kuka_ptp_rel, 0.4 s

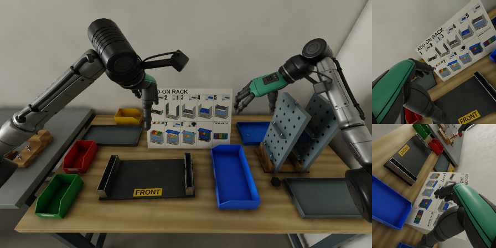R joints 55 30 -17 75 70 -100 -71, 569 -239 311, 23 -5 -97, 6 100 -3, 96, tips 15 -12 123, 21 106 124, 4 106 125, -13 107 122, -28 104 102. L joints 65 34 -48 118 44 -106 56, 472 97 369, 0 0 -100, -100 0 0, 96, tips 15 12 123, 21 -106 124, 4 -106 125, -13 -107 122, -28 -104 102. Torso joints 364. Base. Head 0 38. Camera 100 0 633, 77 0 -64, 0 -100 0

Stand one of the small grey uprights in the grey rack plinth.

R: PTP_REL {A1 2.86, A2 1.60, A3 1.31, A4 -1.85, A5 1.25, A6 -1.89, A7 -2.02}
R: GRIP(89.0)
R: SET_thumb({thumb_x 0.1, thumb_y 8.6, thumb_z 1.0})
R: SET_index({index_x 0.0, index_y -8.7, index_z 1.0})
R: SET_middle({middle_x 0.0, middle_y -9.5, middle_z 0.0})
R: SET_ring({ring_x 0.0, ring_y -9.5, ring_z 0.0})
R: SET_little({little_x 0.1, little_y -6.7, little_z 3.6})
L: PTP_REL {A1 0.06, A2 -0.16, A3 -0.12, A4 -0.36, A5 -0.08, A6 0.13, A7 -0.12}
SET_base({forward 0.3, left 0.1, turn_left 0.01})
